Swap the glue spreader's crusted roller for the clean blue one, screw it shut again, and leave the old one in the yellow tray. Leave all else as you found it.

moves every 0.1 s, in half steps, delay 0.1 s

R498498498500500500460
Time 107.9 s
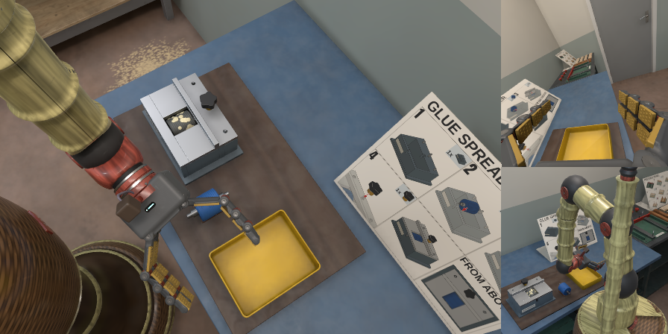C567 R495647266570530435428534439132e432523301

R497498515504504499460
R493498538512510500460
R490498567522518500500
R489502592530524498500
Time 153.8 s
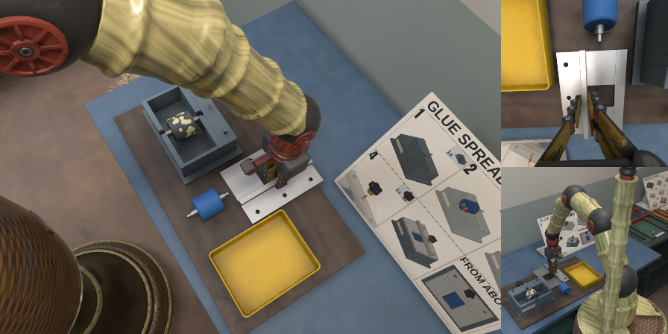C567 R522698324500600500446500584012e462545299

hold
hold
R496498499
hold
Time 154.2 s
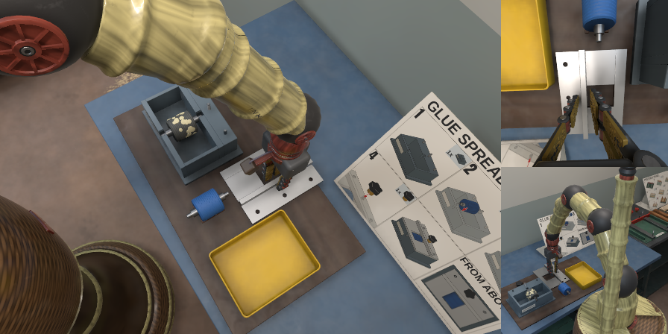C567 R522698325500600500446500584026e462545299

hold
R498492498
R498470498503500495500
R496442501504500491500
R487410505508500486500
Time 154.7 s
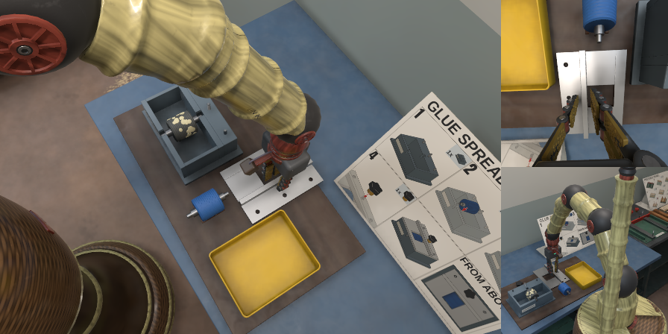C567 R522697324501600500446500584026e461543299

R474394511511500484540
R451402521514500479540
R427424534516500477540
R406456542516500477540
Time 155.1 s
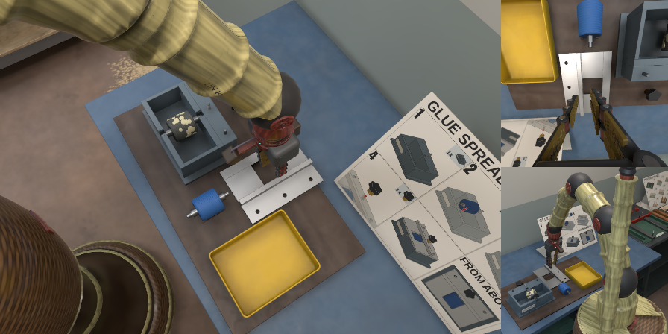C567 R517677327513599508446500584027e448525295

R399476548514500479540
R393492549514500479536
R394496551514500479500
R391498549515500481500
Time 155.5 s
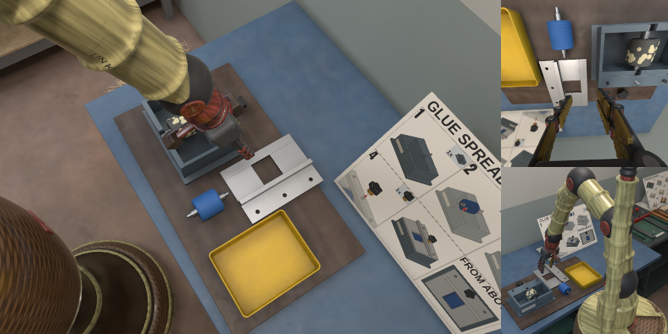C567 R498671336530594518447500585058e432515297

R392498551515500481500
R392498551514498479500
R397500546513498481500
R419508536512498486500
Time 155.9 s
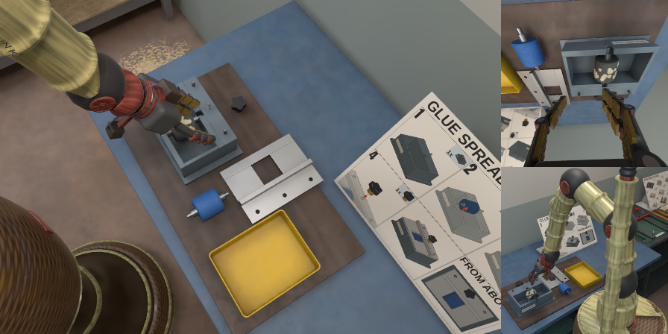C567 R476671347544586527447501585076e419513304

R448520524508498490500
R476524511
R494520503
R500514498
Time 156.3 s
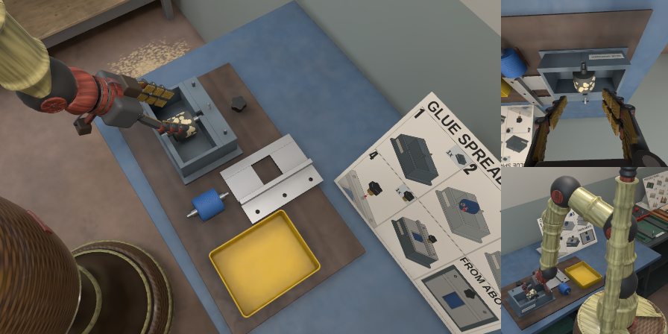C567 R464675352551580531447501585076e413517311

R499508496502500500500
hold
hold
hold
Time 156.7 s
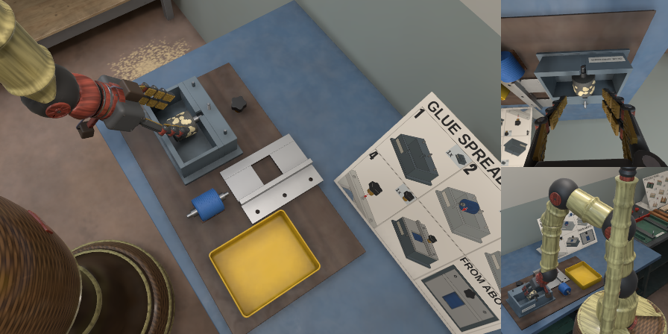C567 R464677352551580532447500585076e414519312

hold
hold
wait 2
R501498496
Re520496519
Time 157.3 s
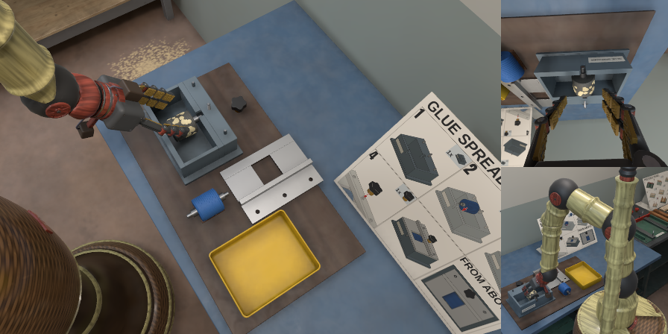C567 R464677353551580532446500584076e414519312

hold
hold
hold
R506516501e518518521
